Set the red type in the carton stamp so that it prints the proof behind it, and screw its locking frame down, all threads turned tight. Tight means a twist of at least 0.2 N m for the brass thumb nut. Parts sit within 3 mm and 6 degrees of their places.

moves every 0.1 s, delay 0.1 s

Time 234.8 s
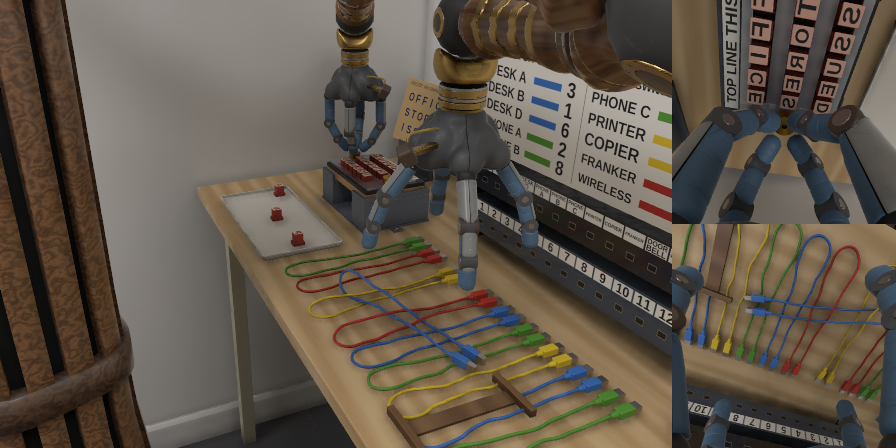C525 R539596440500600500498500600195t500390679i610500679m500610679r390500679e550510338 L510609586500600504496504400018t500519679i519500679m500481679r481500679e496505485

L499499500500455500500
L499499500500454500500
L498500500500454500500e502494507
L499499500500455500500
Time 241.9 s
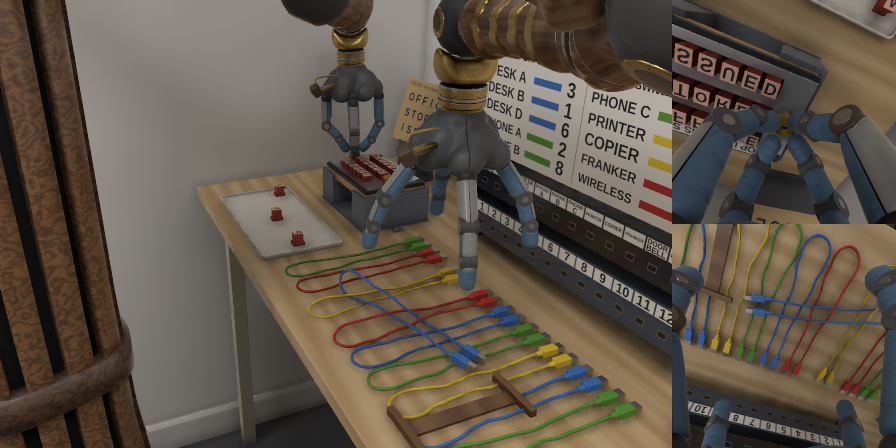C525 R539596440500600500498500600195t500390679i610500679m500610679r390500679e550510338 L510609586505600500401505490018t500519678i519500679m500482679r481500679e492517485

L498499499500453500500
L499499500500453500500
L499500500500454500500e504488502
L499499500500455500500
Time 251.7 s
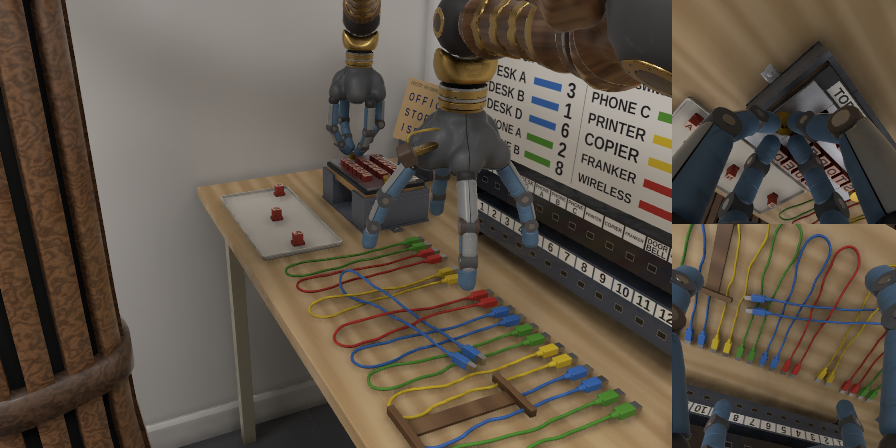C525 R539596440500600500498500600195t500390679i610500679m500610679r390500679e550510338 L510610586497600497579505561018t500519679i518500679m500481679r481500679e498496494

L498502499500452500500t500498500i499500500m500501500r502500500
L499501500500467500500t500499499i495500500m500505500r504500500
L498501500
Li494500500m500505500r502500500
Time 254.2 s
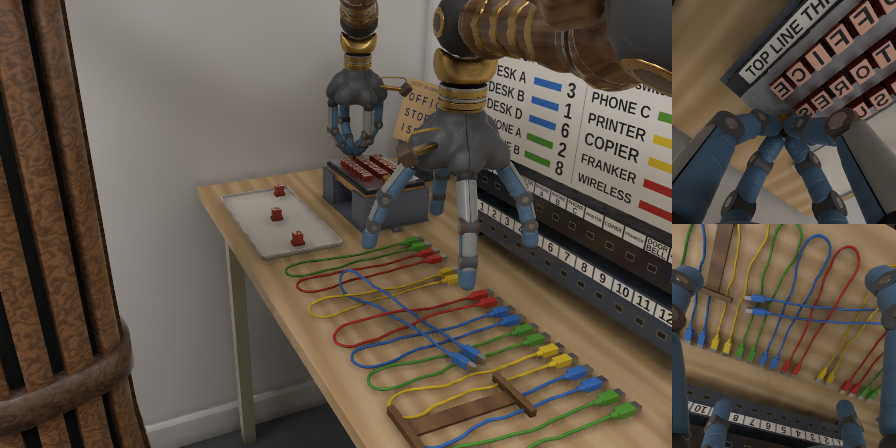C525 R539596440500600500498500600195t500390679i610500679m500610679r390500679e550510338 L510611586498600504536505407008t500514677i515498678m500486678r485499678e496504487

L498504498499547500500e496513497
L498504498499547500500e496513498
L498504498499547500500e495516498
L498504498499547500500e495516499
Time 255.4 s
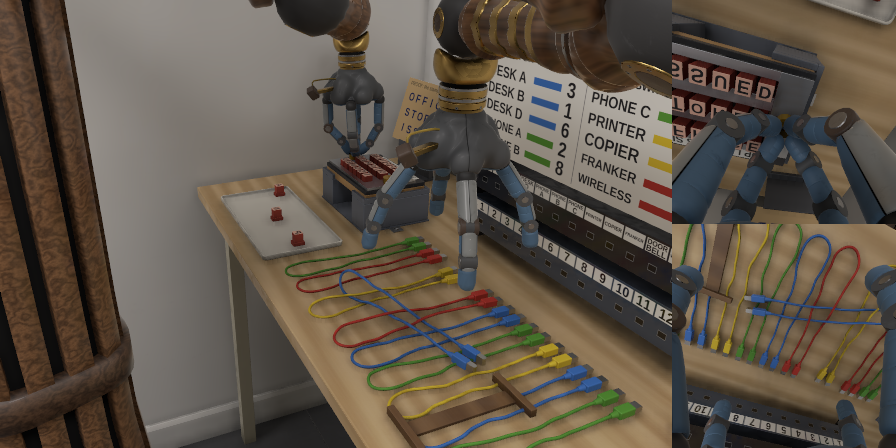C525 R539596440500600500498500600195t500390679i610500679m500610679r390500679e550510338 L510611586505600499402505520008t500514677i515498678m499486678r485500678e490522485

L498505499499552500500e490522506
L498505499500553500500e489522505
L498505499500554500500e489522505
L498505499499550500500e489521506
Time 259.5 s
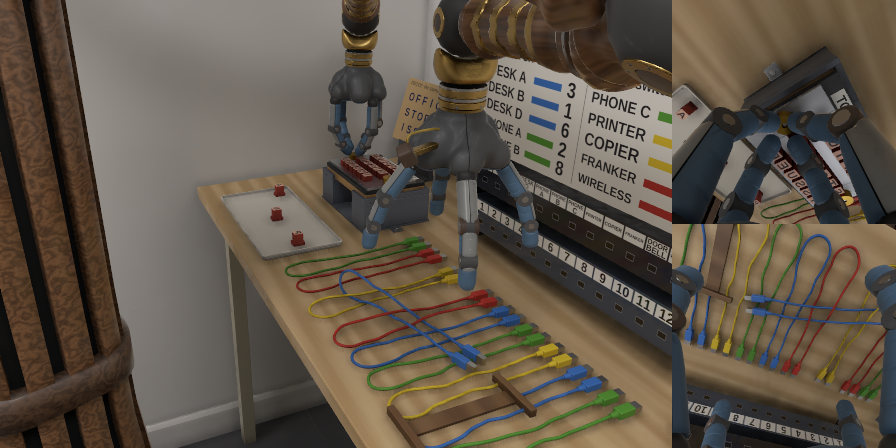C525 R539596440500600500498500600195t500390679i610500679m500610679r390500679e550510338 L510610586497600497576505565017t500519679i519500679m500482679r481500679e498496494

L498503500500482500500
L498502500t500495500i495500500m500505500r503501501
L498502500i498500500
Lt500501500i501500500m500506500r504500501
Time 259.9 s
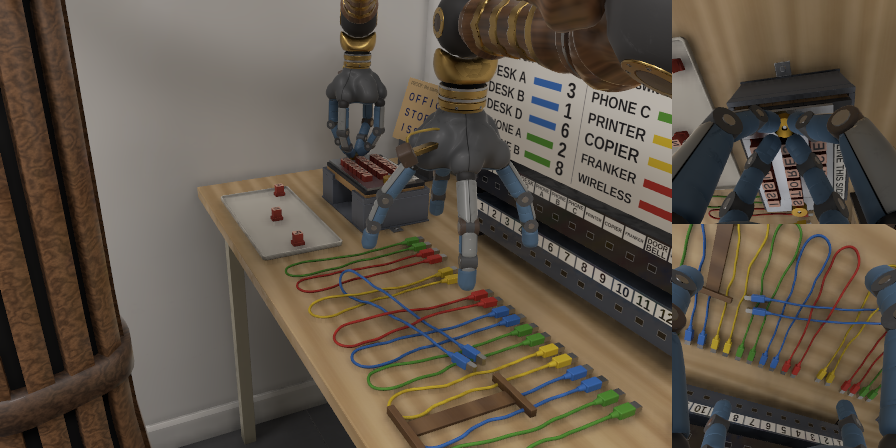C525 R539596440500600500498500600195t500390679i610500679m500610679r390500679e550510338 L510611586498600496549504587013t500517679i517500679m500484679r484500679e498495496

Lt500497498i495501498m500504498r503500498
Lt500494497i491501496m500506496r506500496
Lt500494498
Li493500497
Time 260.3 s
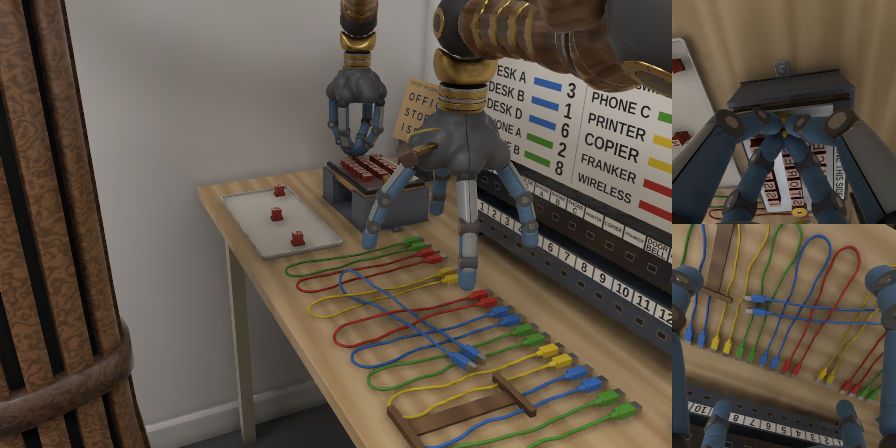C525 R539596440500600500498500600195t500390679i610500679m500610679r390500679e550510338 L510611586498600496549504587007t500514678i516500679m500487678r486500678e498495496

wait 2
L498504499500502500500t500494497i488501494m500511494r511501494
L498505499499507500500t500491495i483501491m500515491r515501491
L498505499499522500500t500490494i482501490m500516490r516500490
L499505499500538500500t500489493i481501489m500517489r518500489e498511496
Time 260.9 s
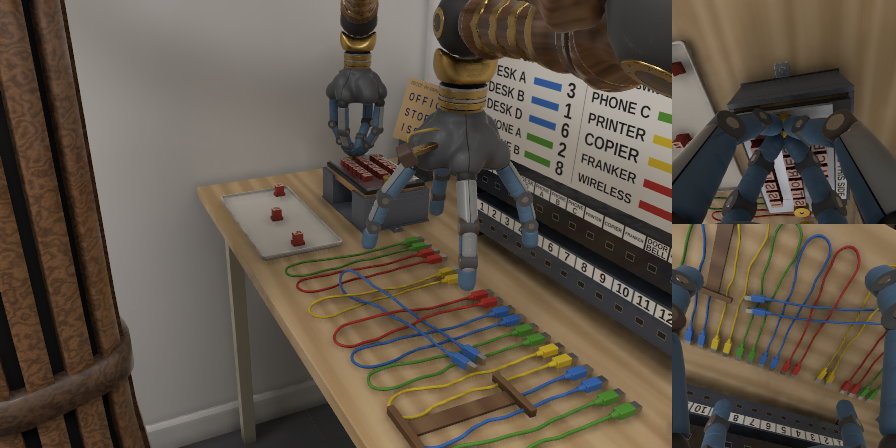C525 R539596440500600500498500600195t500390679i610500679m500610679r390500679e550510338 L510611586498600496556504583006t500513678i515499678m500487678r486500678e498496496

L499505499500547500500t500488493i480501488m500519488e498510495
L499505499499550500500i479501488m500520488r520500488e498510496
L499505499499549500500t500487492i478501487m500521487r521500487e498510495
L499505499500549500500t500486492i477501486m500522486r522500486e498510493
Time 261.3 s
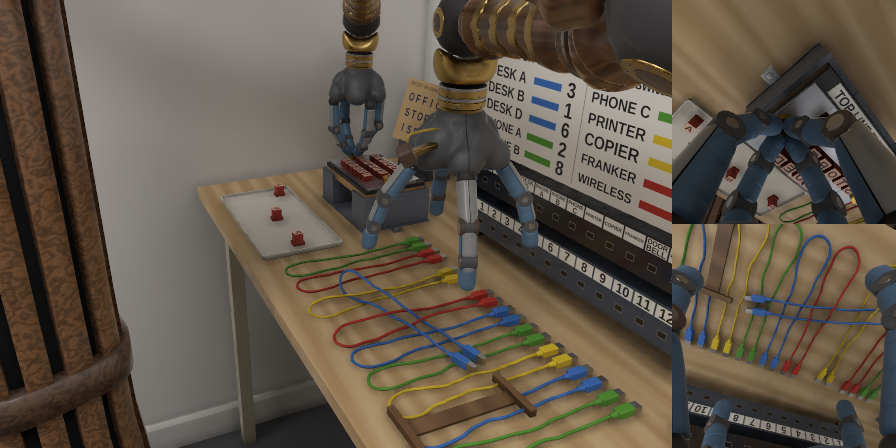C525 R539596440500600500498500600195t500390679i610500679m500610679r390500679e550510338 L510611586496600499596505528006t500513678i515499679m500487678r486500678e498499493

L499505498500549500500t500485491i476501485m500523485r523500485e498510493
L498505498499548500500i475501484m500524484r524501485
L498505498499548500500t500484490i474501483m500525483r525501484
L498505498499548500500i473501482m500526482r526501483e497511494
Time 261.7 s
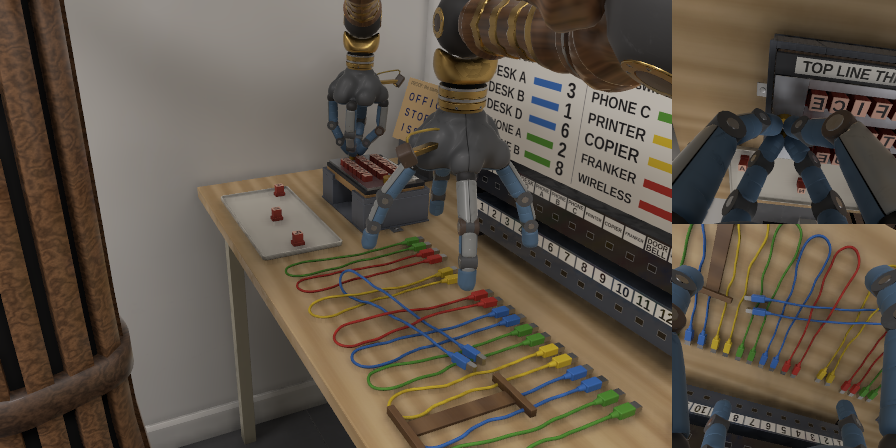C525 R539596440500600500498500600195t500390679i610500679m500610679r390500679e550510338 L510611586495600502594505467006t500513678i515499679m500487678r486499678e497501490

L498505498499548500500t500483489i472501481m500527481r527501482e498508496
L498505498499548500500
L498505498499548500500
L498505498499548500500e496514496
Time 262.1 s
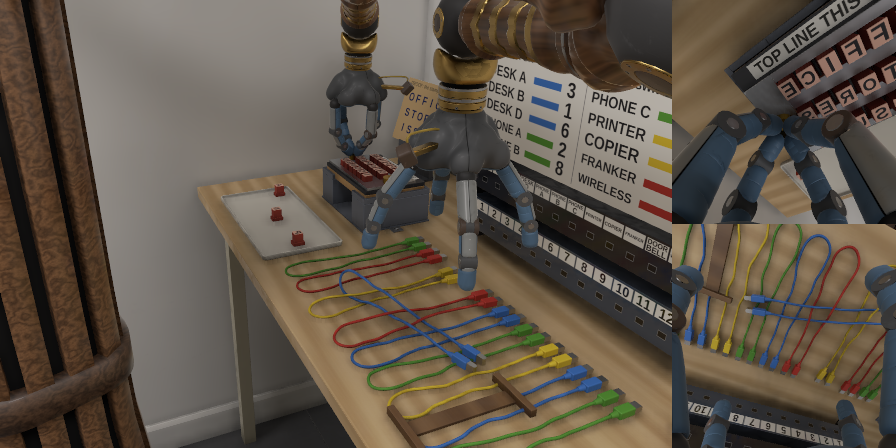C525 R539596440500600500498500600195t500390679i610500679m500610679r390500679e550510338 L510611586498600505542505409006t500513678i515499679m500487678r486499678e496506486

L498505498499548500500e496513498
L498505498499548500500e496514498
L498505498499549500500e495516498
L498505498499549500500e495516499
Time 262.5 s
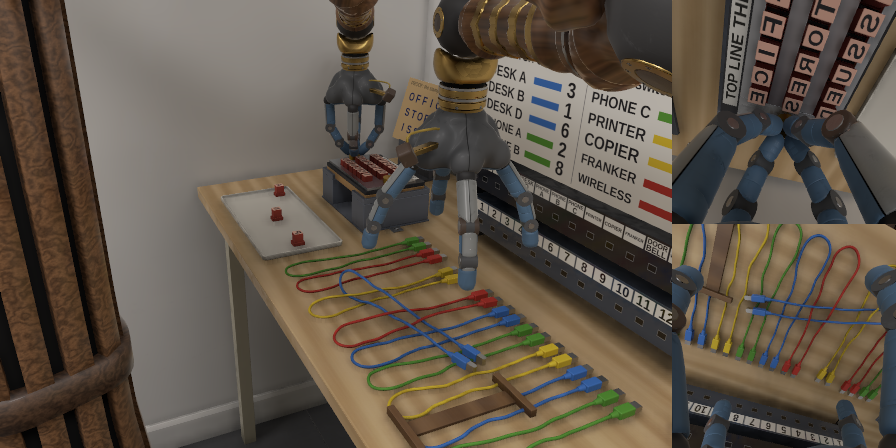C525 R539596440500600500498500600195t500390679i610500679m500610679r390500679e550510338 L510611586501600505481505402006t500513678i515499679m500487678r486499678e495509485

L498505498500548501500e495516500
L498505498500548501500e494518500
L498505498499549500500e493519502
L498505499499549500500e493519504
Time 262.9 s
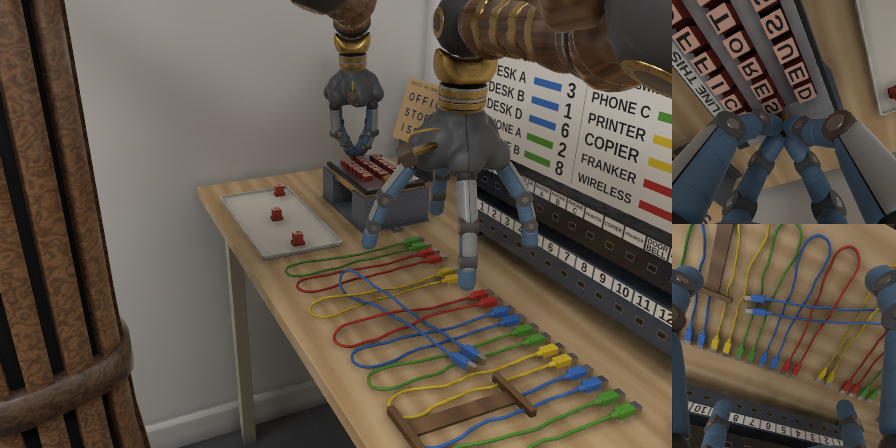C525 R539596440500600500498500600195t500390679i610500679m500610679r390500679e550510338 L510611586504600503421505438006t500513678i515499678m500487678r486499678e493515484

L498505499499550500500e493519503
L498504498500551500500e492521504
L498504499500551500500e491522504
L498505499500551501500e491522505
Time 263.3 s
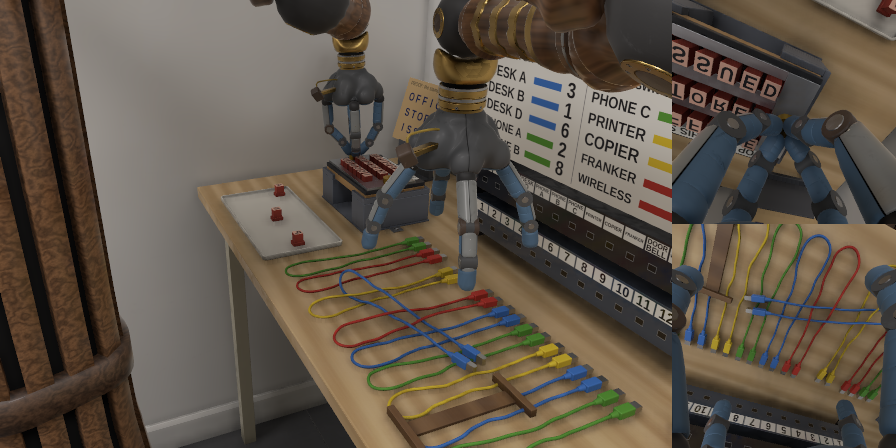C525 R539596440500600500498500600195t500390679i610500679m500610679r390500679e550510338 L510611586505600500400505507006t500513678i514499678m499487678r486500678e490523485

L498505499499545500500e492519506
L498505499499527500500e495512505
hold
hold
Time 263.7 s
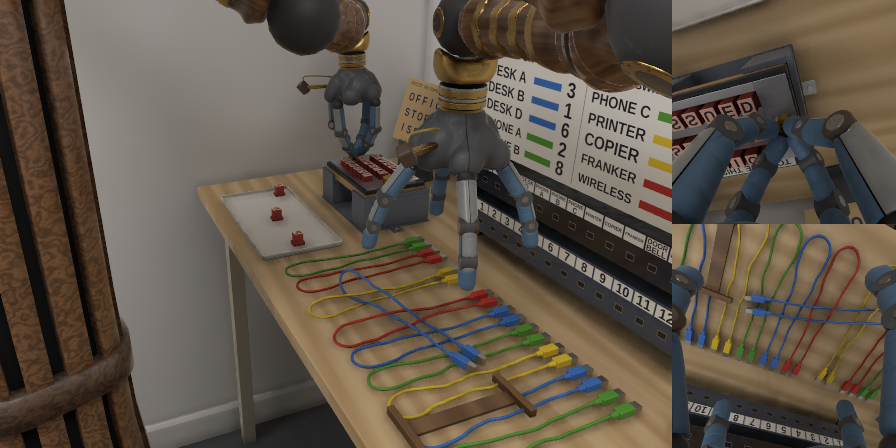C525 R539596440500600500498500600195t500390679i610500679m500610679r390500679e550510338 L510611586504600498421504561006t500513678i514493678m493487678r486505678e487529486

L498504499i472504481m504528481r528496481
L498503499t500486491i476504484m504523484r524496484
L498502499t500495496i489504493m504510493r511496493
L498500499t500504500i501504499m504498499r499496499
L498498499t500506502i505504501m504494501r496496501
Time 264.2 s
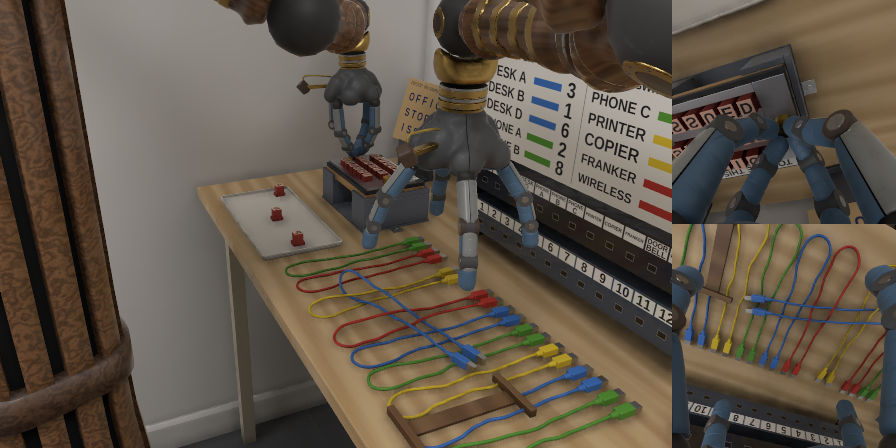C525 R539596440500600500498500600195t500390679i610500679m500610679r390500679e550510338 L510611586504600498421504561007t500513677i514493678m493487678r485505678e487529486

L498495499t500506502i505505501m505494501r495495501
L499487499500501500500t500507501i508504501m504492501r492497501
L498478498501500501500r495499500
L491466492501497502500e505486488
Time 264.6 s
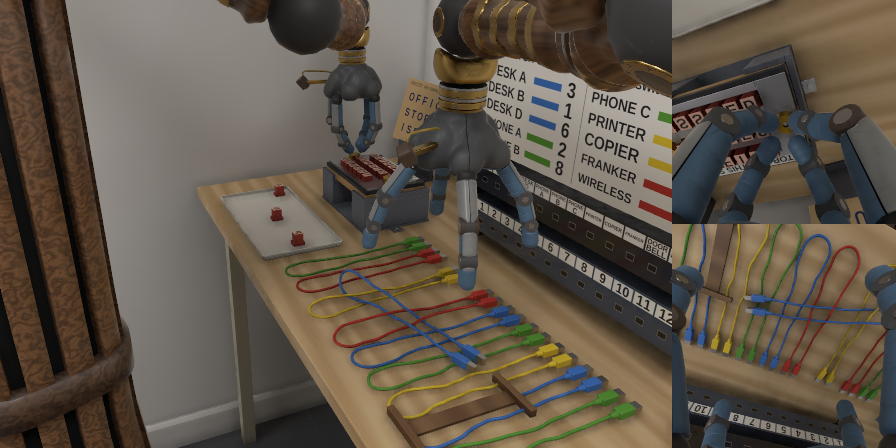C525 R539596440500600500498500600195t500390679i610500679m500610679r390500679e550510338 L510607586503600498422504562022t500521679i520499678m500479678r479500679e487529486

L480457484501493502500t500503500i503500500m500497500r498500500e505482479
L470459474501490502500t500507500i508500500m500492500r492500500e500486469
L463467467501487502500t500512500i513500500m500487500r487500500e496490464
L463477468500486502500t500516500i516500500m500484500r483500500e495492467
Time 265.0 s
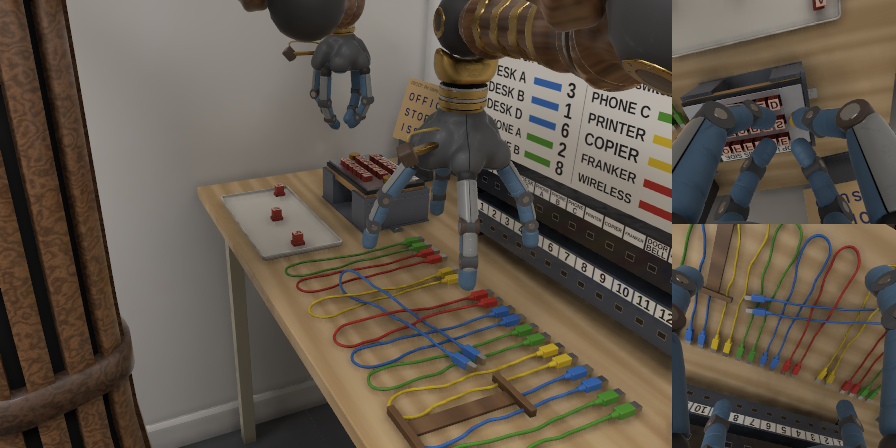C525 R539596440500600500498500600195t500390679i610500679m500610679r390500679e550510338 L501591577501600500415501553034t500527679i527500678m500473678r473500678e488523476

L469485473499487501500t500517501i518500501m500482501r482500501e495495475
L478492482499492501500t500517501i518500501m500482501r482500501e497495484
L486496490499496501500t500517500i518500500m500482500r482500500e498497491
L493498496t500517500i518500500m500482500r482500500
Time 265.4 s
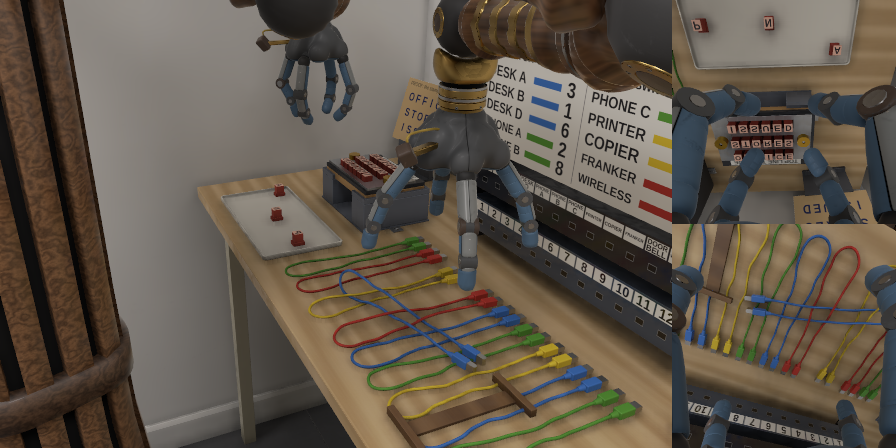C525 R539596440500600500498500600195t500390679i610500679m500610679r390500679e550510338 L490585567501600500408501539078t500549680i548500679m500452679r452500679e486520464

Lt500517500i518500500m500482500r482500500
Lt500517500i518500500m500482500r482500500
Lt500517500i518500500m500482500r482500500
Lt500517500i518500500m500482500r482500500
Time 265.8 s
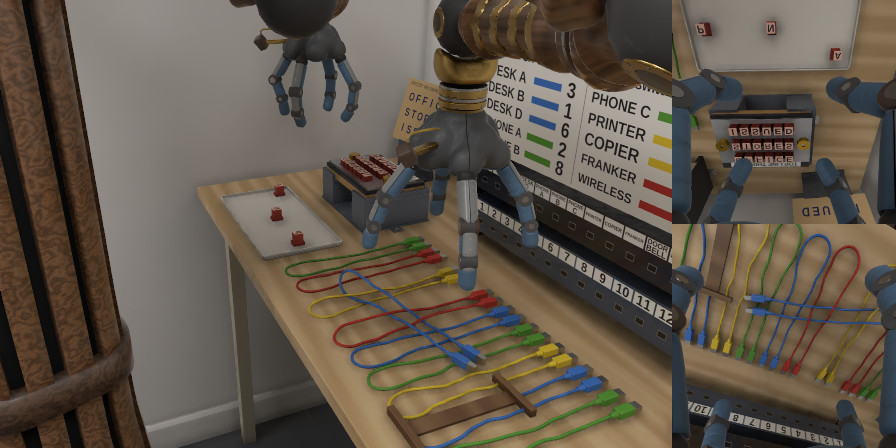C525 R539596440500600500498500600195t500390679i610500679m500610679r390500679e550510338 L489584566500600500407500538122t500572680i570500679m500430679r430500679e486520463

Lt500517500i518500500m500482500r482500500
Lt500518499i518500499m500482499r482500499
Lt500517499i518500499m500482499r482500499
Lt500515500i518500500m500482500r482500500
